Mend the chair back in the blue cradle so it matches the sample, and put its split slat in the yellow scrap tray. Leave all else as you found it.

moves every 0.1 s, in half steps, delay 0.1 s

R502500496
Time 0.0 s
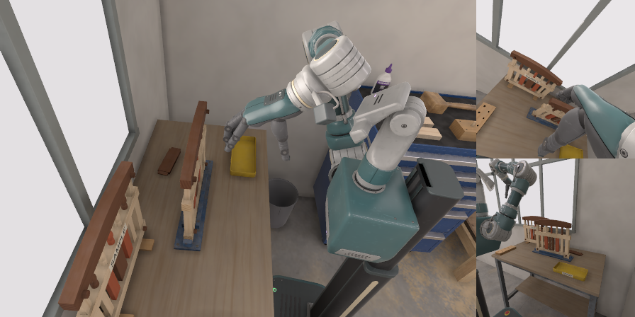C544 R520603363500600500402500518096t515488623i521606624m504606625r487607622l472604602e563577436

B497503501
B490510505
B480519510
B469529516
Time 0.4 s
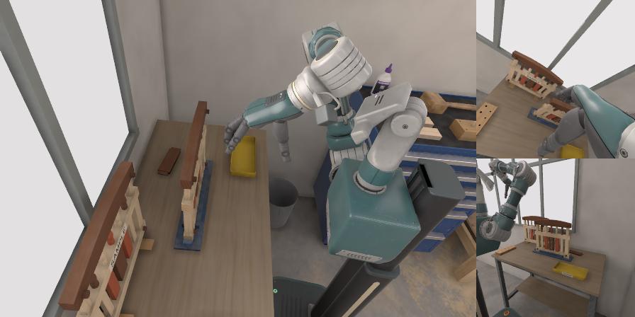C544 R521603361501600499402501517096t515488623i521606624m504606625r487607622l472604602e563577434

B460537519
B454543522
B452545523
B452545524
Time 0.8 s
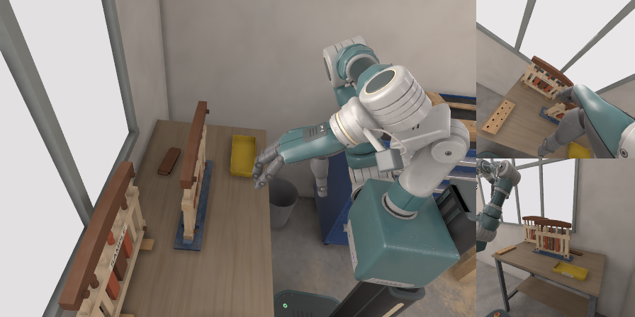C544 R537603337500600500401500512096t515488623i521606624m504606625r487607622l472604602e573577415

B454542523
B459538520
B466531517
B475523512
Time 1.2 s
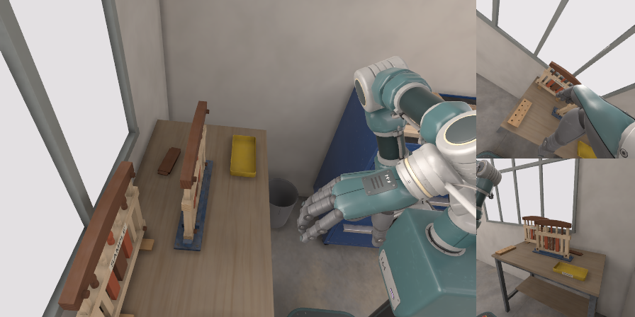C544 R554603313500600500400500506096t515488623i521606624m504606625r487607622l472604602e586577394

B485514508
hold
hold
hold
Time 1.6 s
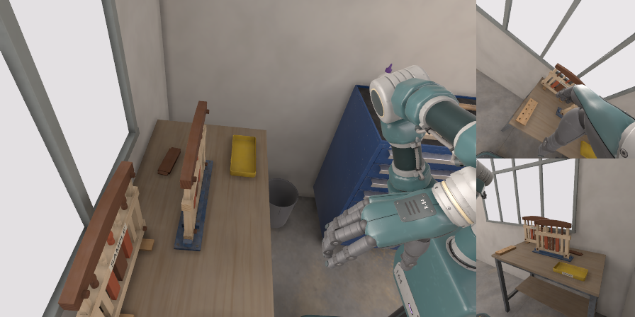C544 R560603306500600500400500504096t515488623i521606624m504606625r487607622l472604602e591577385

hold
hold
hold
hold
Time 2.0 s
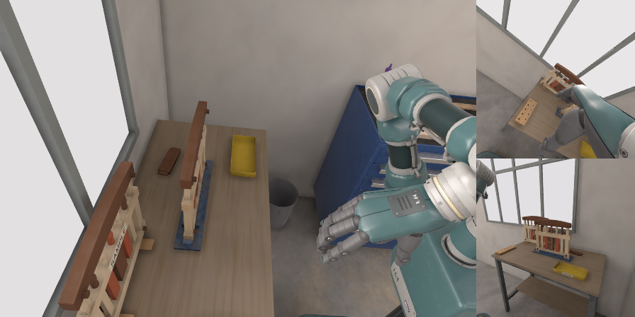C544 R559603307501600500400501504096t515488623i521606624m504606625r487607622l472604602e591577385

hold
hold
R504498497
R504488497e500488500
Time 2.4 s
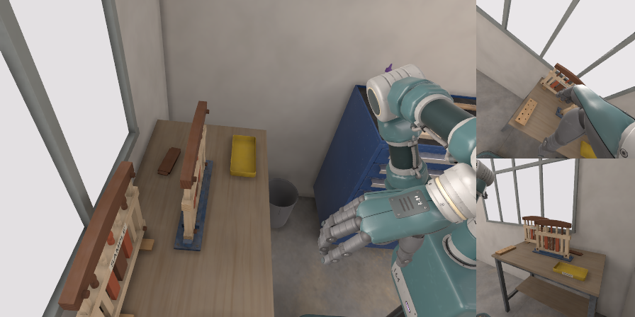C544 R559603307500600500400500504096t515488623i521606624m504606625r487607622l472604602e591577385

R504472497e500472500
R502456496e500458500
R502446496e499454497
R502444496e500454496
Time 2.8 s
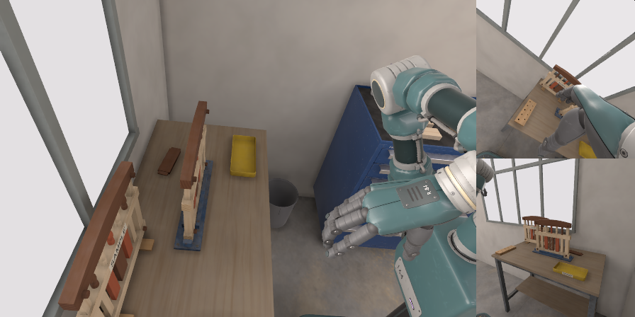C544 R559596307500600500400500504096t515488623i521606624m504606625r487607622l472604602e591572385

R504450497e501456498
R504458497e500458500
R504460497e499458502
R502458496e497458501
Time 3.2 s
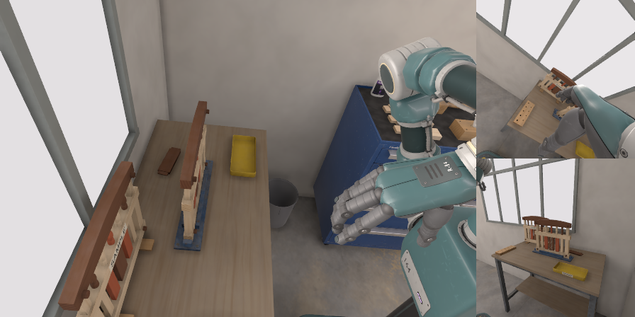C544 R559586306500600500400500504096t515488623i521606624m504606625r487607622l472604602e591563385

R502456496e499456502
R502458496e499456502
R504466497e498458504
R504480497e496470504
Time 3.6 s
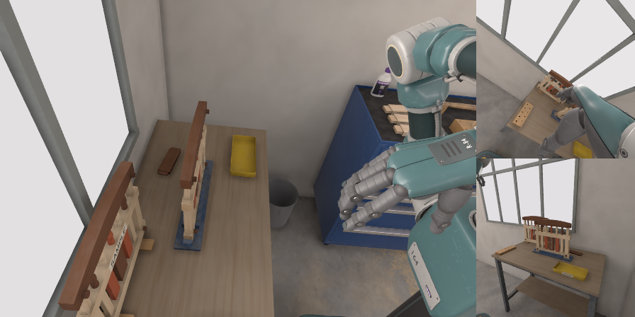C544 R559578306500600500400500504096t515488623i521606624m504606625r487607622l472604602e591554385

hold
hold
hold
hold
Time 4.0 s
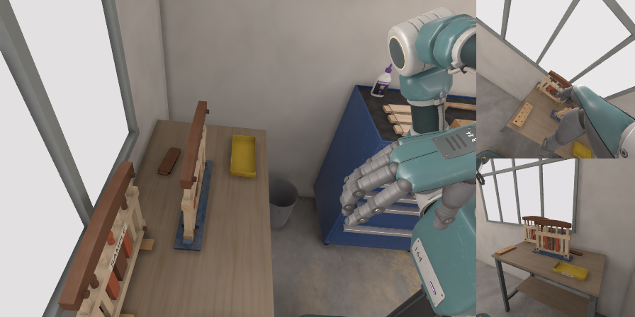C544 R559576307501600500400501504096t515488623i521606624m504606625r487607622l472604602e591551385

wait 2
R502500496496502498500
R499504497490504493500
R497508496481506488500
R496510498475508483500
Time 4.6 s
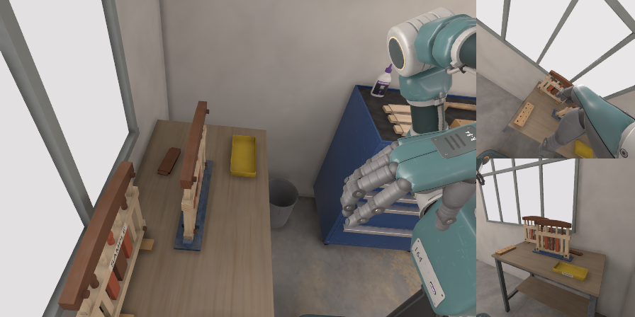C544 R559576306502600497400503505096t515488623i521606624m504606625r487607622l472604602e590551386

R497510496466512479500e483520534
R496510496460518473500e482524540
R496510496454522466500e479530547
R492508498451526460500e473538554
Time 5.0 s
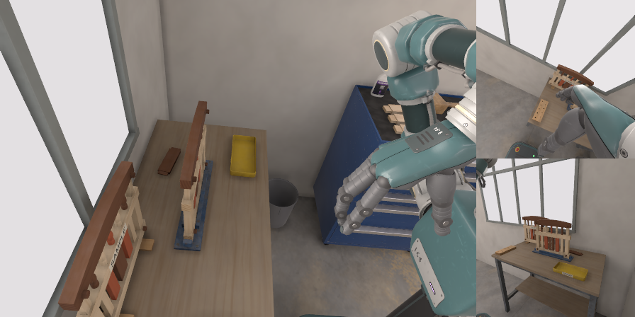C544 R558579305515595474402519511096t515488623i521606624m504606625r487607622l472604602e587555392

R491504500446532451500e473546560
R487498503441538444500e473554565
R485492508438542436500e474562570
R479486516436546426500e480568573
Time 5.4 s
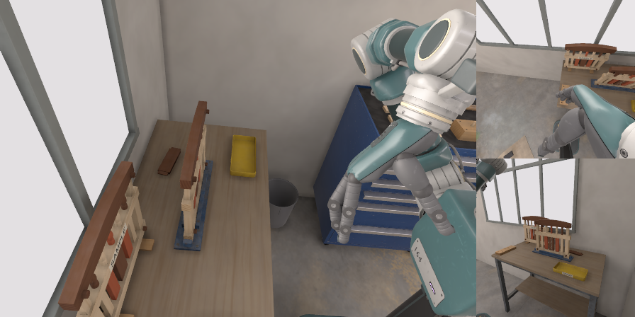C544 R557579304533570437418554517096t515488623i521606624m504606625r487607622l472604602e581564404

R470482525436552417500
R458480535436556408500
R448478546436556399500
R437480560436556390500
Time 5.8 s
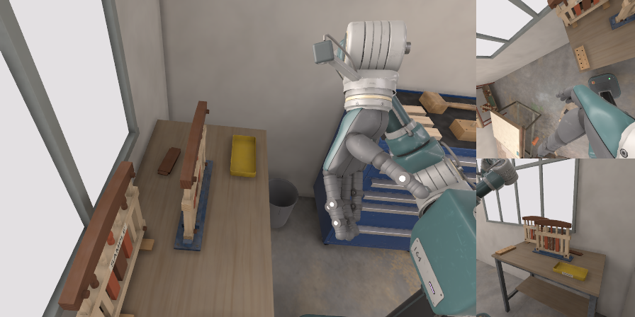C544 R550573308527514405466594504096t515488623i521606624m504606625r487607622l472604602e578578419

R426488577438554382500
R418498593438552373500
R412512606436550368500e541596571
R410528618435546365500e550590565
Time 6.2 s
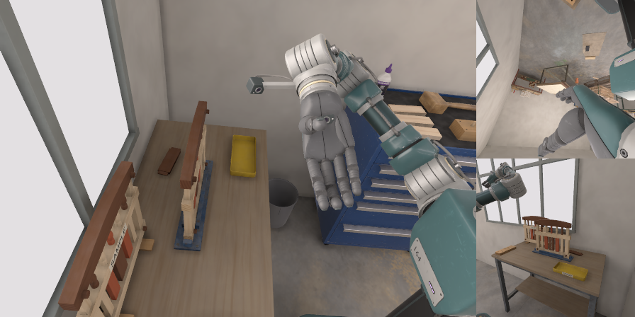C544 R533569323479467408538584461096t515488623i521606624m504606625r487607622l472604602e582596434

R409548629431542363500e560584559
R415564641427540363500e572576553
R425582648423538363500e584572551
R435592653417538370500e589558542
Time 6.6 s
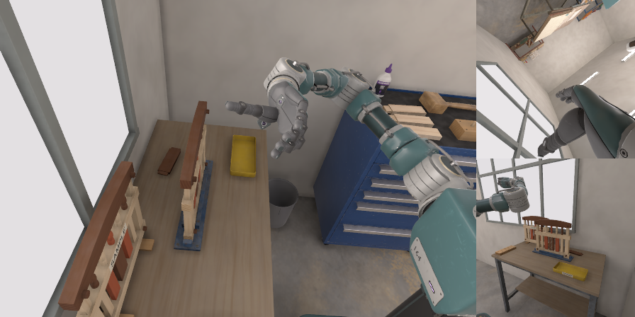C544 R512578351423479439562498422096t515488623i521606624m504606625r487607622l472604602e594612446

R443598655413544379500e590546534
R451598654414550390500
R467598649418554404500
R484600641422554414500
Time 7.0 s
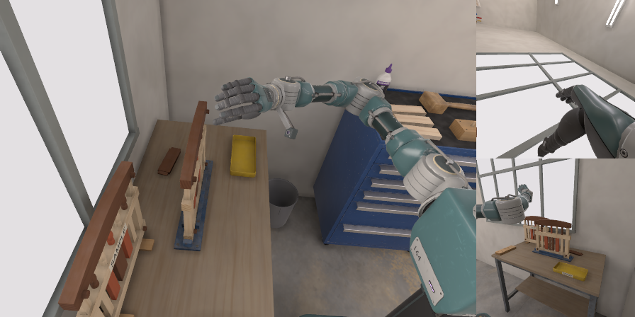C544 R500600384410527464501421439096t515488623i521606624m504606625r487607622l472604602e612622453

R502606635423556422500
R517606627426556428500
R534606617432558435500
R546602605437558442500
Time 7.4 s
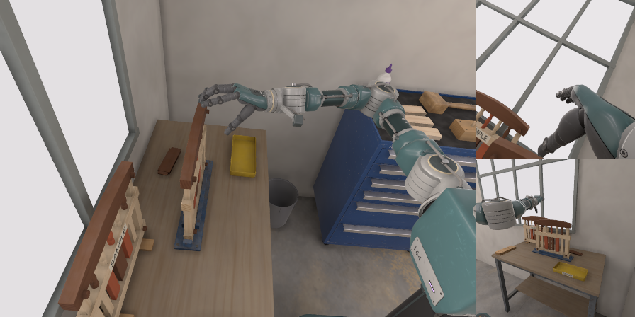C544 R499622413424559473439421498096t515488623i521606624m504606625r487607622l472604602e626624456

R556598595441556448500
R562590582447554454500
R566580570456552458500e546482494
R566568560462548463500
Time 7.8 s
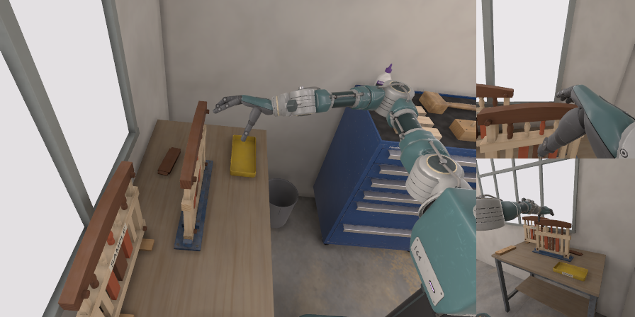C544 R510643433438573471426458553096t515488623i521606624m504606625r487607622l472604602e638623455

R565558550469544469500
R558550540475538474500
R552540530479532479500
R545530522484526483500
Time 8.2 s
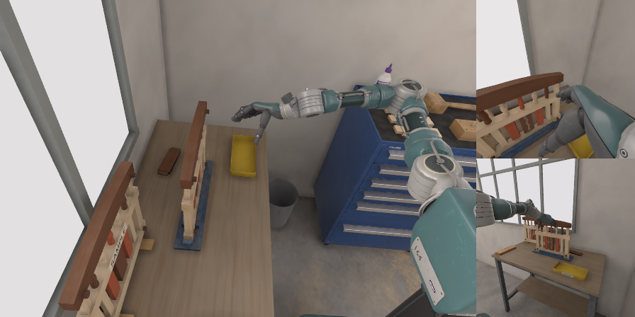C544 R522655443445579471439487578096t515488623i521606624m504606625r487607622l472604602e645619454

R533520514490520488500
R522512509495512493500
hold
R504500500499502497500
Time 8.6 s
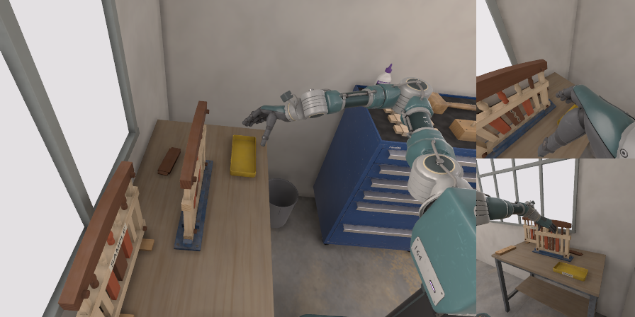C544 R530661448449581472454502589096t515488623i521606624m504606625r487607622l472604602e648618454

hold
hold
hold
hold
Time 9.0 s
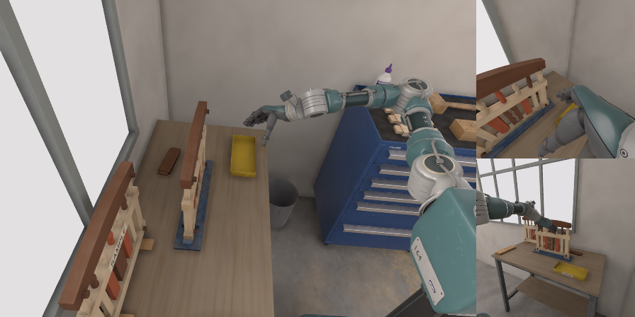C544 R531661449450582472455503589096t515488623i521606624m504606625r487607622l472604602e648618454

hold
R503498495
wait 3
R501498498
Ri499500500m500491500r500498500
Ri497500500m500470494r500475500l501490505
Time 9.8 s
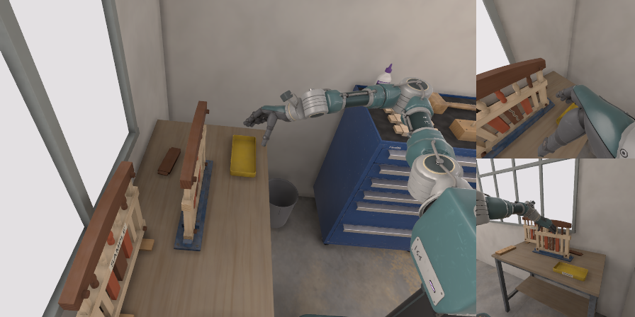C544 R531661448450582472455503589096t515488623i521606624m504606625r487607622l472604602e648618454

Ri495500500m501448474r501445484l504460505
Ri495500500m502450454r502441459l507438483
Rm502471458r502463446l506449456
Rr501488463l503477457
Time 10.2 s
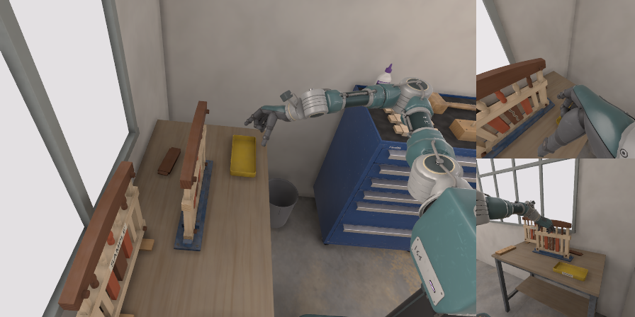C544 R531661448450582472455503589073t515488623i516605624m505547589r489544593l477549597e648618454

Rl500498474
Rm500499498r500501497l500500494
Rt500501500i500496501m500500499r501500498l500501496
R498506499499502502500t500506502i500488502
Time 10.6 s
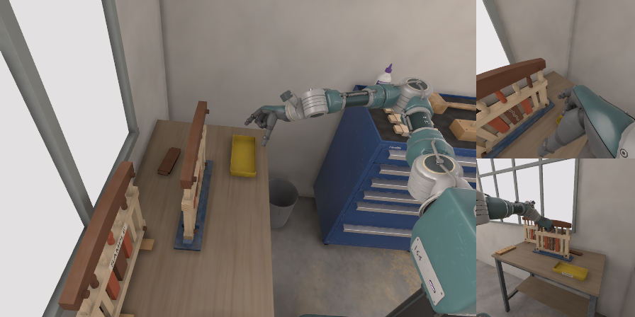C544 R531661448450582472455503589071t515488623i515605624m506543575r490540567l478538562e648618454

R492518503499504502500t500512501i500483497r500500499
R480540513494510504500t500514500i500486494
R468560520491516505500t500511498i500489488
R458580526488522507500t500509493i501489486
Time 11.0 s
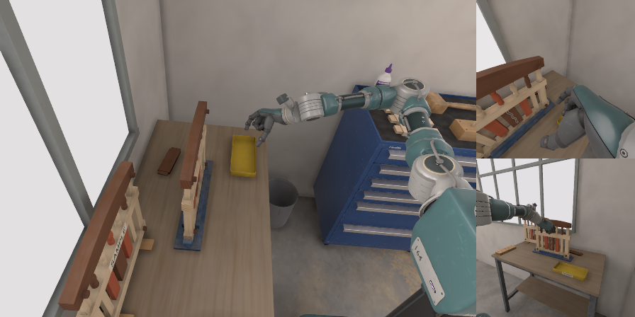C544 R529665450448581472457503590051t515499625i515587622m506544575r490540566l478539560e646619454

R452590530487526509500t500511486i501489489
R450596533487528509500t500510485i501490495
R450598533487528509500t501511489i501492499
R450598533487528509500t501511495
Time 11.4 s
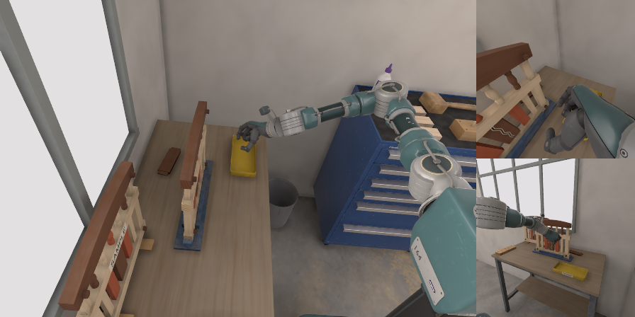C544 R517685457438574475475512596028t516515609i517572608m506544575r490540566l478539560e634623456

R450598533487528509500i500499500
R450596533487528509500t500505498i501492497m500500498r500500499l501500499
R451594531487526509500t500498500i500499500m500500499r500500501l501500500
R455586527489524508500t500501500m500500501
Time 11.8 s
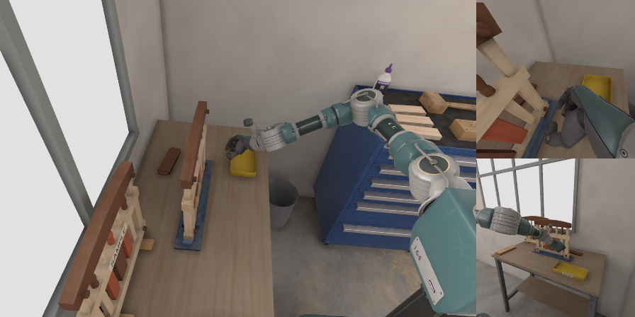C544 R506705465430568480492520598015t517525606i518565607m506544573r490540565l479539559e619632454

R461578521492520507500t500504499i500498499m500500501r500500499
R467558513496512504500t500499500i500501500r500500499
R477540506497506501500t501500500r501500500
R487520503r500500501
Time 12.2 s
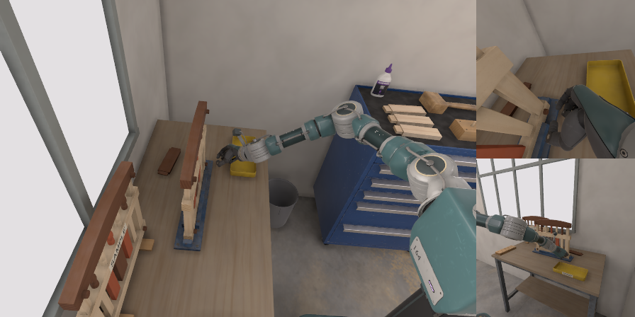C544 R498720469425564484502525597015t517525606i518566607m506544574r490540565l479539559e607642450

R496510498500502500500
Rt500501500
hold
R501498498
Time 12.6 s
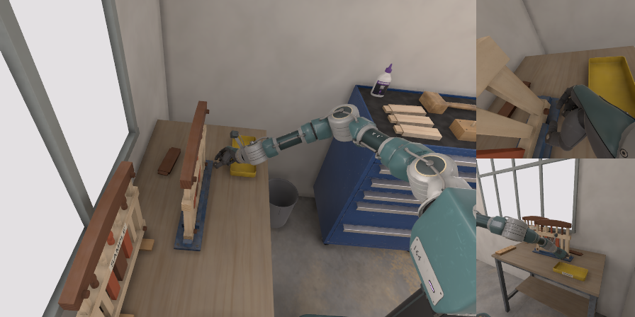C544 R497722469425565485503526597014t517526606i517567607m506544574r490540566l479539560e604645449

hold
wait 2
R498502499
R493508501
R483516503
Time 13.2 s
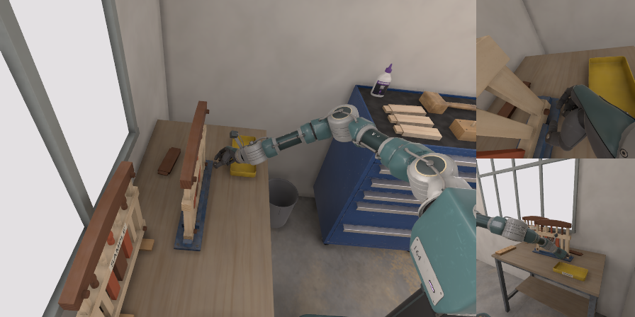C544 R496723469425565485503526597014t517526606i517567607m506544574r490540566l479539560e603645448

R478522505
R473526505500502500500
R475526505
R477518502
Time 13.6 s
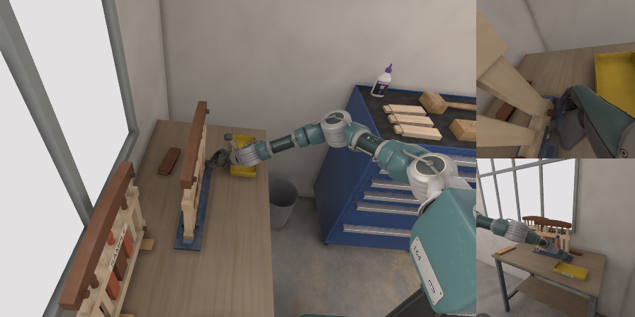C544 R491728471425565485503526596014t517526606i517567607m506544574r490540566l479539560e598649445

R481510502
R487504500
R491500500
hold
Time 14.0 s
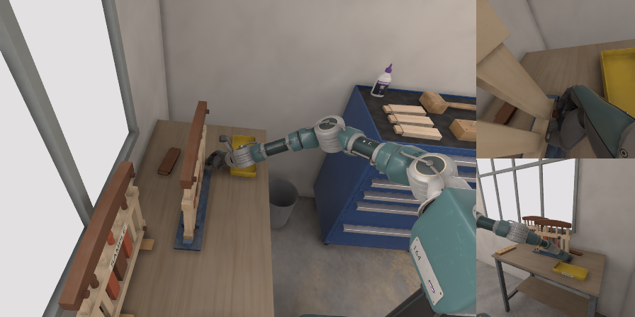C544 R487730472425565485504526596014t517526606i517567607m506544574r490540566l479539560e593652442

R497498496i500501501
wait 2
Rt501502501i500498501
Rt501504501i501496501
hold
